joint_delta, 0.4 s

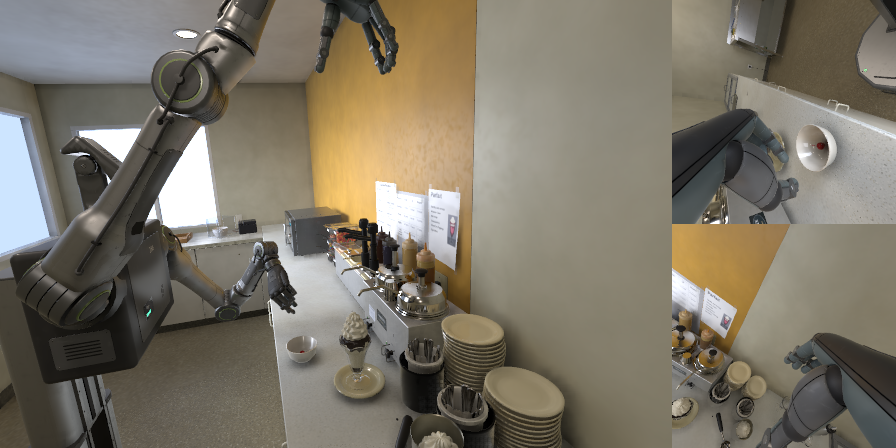R joints 136 32 12 12 -113 0, 662 -257 898, 0 0 -100, 100 0 0, 114, tips 18 -13 147, 25 124 148, 5 125 149, -15 125 145, -33 123 122. L joints 22 25 130 -115 105 107, 530 217 176, 56 -6 -83, 29 95 13, 13, tips 18 -34 148, 18 -77 149, 8 -52 88, -12 -48 78, -25 -47 71. Torso joints 840. Camera 448 -906 712, 23 95 -20, 97 -25 -6

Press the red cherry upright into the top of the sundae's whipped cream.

L478361440367537551501t500501501i500500500m500500500r500500500l501500500
